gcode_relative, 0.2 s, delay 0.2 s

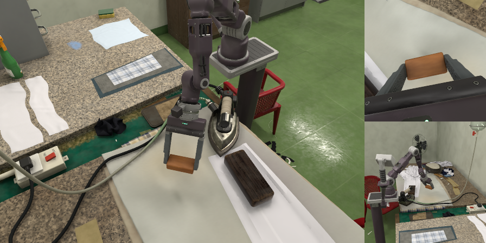R 522 272 106, 41 38 -83, 69 -72 1, 84. Camera 770 707 819, -35 -59 -73, -85 53 -2

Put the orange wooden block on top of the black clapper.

G91 G1 X-38.8 Y24.5 Z-0.7 A0.0 B0.1 C7.8 S74.3
